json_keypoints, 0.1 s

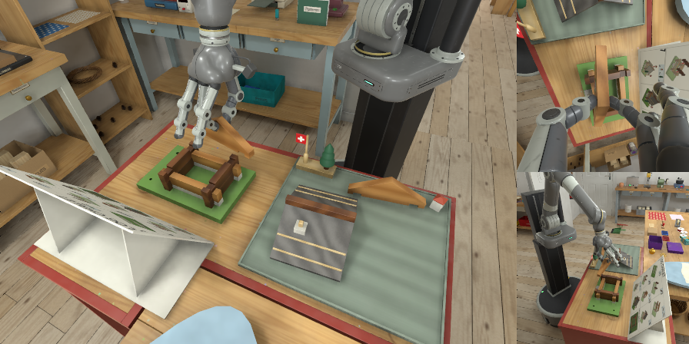R 620 53 222, 14 8 -99, 93 33 16, 15, tips 0 -21 175, 30 95 176, 0 17 177, -30 96 176. Camera 817 610 633, -32 -62 -71, -86 51 -5
{"arm": {"points": [602.8, 43.2, 340.9, 603.7, 47.6, 219.7, 635.9, 58.9, 225.3], "thumb": [0.0, -21.3, 175.2], "index": [30.3, 94.7, 176.3], "middle": [0.0, 16.5, 177.2], "ring": [-30.3, 96.5, 176.0]}}

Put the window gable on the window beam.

{"arm": {"points": [620.9, 2.5, 317.9, 627.3, 9.9, 197.9, 644.9, 19.0, 201.0], "thumb": [0.0, -9.2, 170.5], "index": [30.3, 94.7, 175.7], "middle": [0.0, -1.2, 169.7], "ring": [-30.3, 96.1, 176.2]}}
